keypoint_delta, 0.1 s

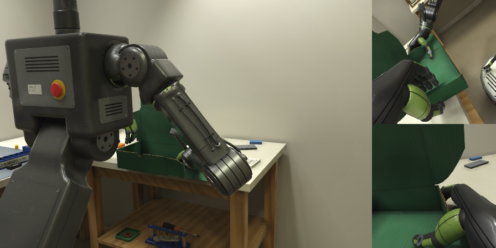R -37 367 1178, -55 59 59, 59 -22 77, 79, tips 26 1 125, 24 96 125, 6 94 125, -10 41 65, -21 39 58. L -258 289 1239, 4 100 -6, -87 7 48, 34, tips 15 -23 124, 21 -71 126, 4 -72 125, -12 -72 122, -27 -74 109. Base. Camera 1184, 0 18 98, 100 3 0

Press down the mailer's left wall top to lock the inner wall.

R499507500500505496505502502t489498500i500498500m500500500r500500500l500500499 L499509500503499498495500502t500500500i500500500m500500500r500500500l500500500 B500500500
